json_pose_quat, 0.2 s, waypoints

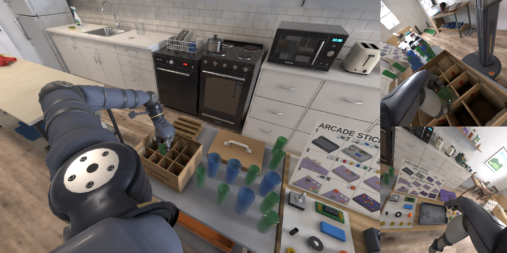R 451 -217 1270, 0 0 -100, 100 0 0, 96, tips 15 -12 123, 21 106 124, 4 106 125, -13 107 122, -28 104 102. L 280 530 912, -15 -3 -99, -23 97 1, 23, tips 15 -20 124, 15 -71 125, 7 -45 63, -10 -42 56, -22 -42 51. Base. Head 54 42. Camera 99 68 1474, 43 60 -67, 81 -58 0
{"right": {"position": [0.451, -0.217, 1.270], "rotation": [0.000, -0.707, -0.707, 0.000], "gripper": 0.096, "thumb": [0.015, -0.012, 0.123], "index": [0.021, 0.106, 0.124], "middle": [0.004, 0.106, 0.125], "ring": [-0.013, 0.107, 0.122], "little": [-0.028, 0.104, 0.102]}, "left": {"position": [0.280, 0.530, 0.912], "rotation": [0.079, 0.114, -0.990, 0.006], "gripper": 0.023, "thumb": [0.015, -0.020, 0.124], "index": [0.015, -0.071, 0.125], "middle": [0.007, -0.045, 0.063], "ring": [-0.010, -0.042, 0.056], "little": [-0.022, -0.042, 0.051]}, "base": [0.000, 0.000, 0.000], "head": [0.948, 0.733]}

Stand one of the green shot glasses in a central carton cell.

{"left": {"position": [0.280, 0.530, 0.911], "gripper": 0.022, "thumb": [0.015, -0.019, 0.124], "index": [0.015, -0.073, 0.126], "ring": [-0.010, -0.041, 0.056], "little": [-0.021, -0.042, 0.050]}, "head": [0.946, 0.733]}
